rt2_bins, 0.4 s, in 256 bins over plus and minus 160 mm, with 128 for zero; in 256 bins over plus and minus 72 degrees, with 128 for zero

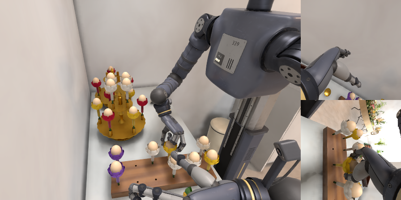R 319 42 136, 30 30 -91, -70 71 0, 50, tips 15 14 124, 24 77 125, 6 80 125, -10 40 63, -21 39 57. L 479 323 407, 54 -83 -16, -84 -53 -10, 96, tips 15 12 123, 21 -106 124, 4 -106 125, -13 -107 122, -28 -104 102. Base. Camera 554 507 691, -24 -81 -53, -96 26 3

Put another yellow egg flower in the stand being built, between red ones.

0 128 124 157 128 128 126 165 128 128 128 128 127 128 128 128 128 128 128 126 128 129 127 128 128 128 128 128 128 0 128 128 128 128 128 128 128 128 128 128 128 128 128 128 128 128 128 128
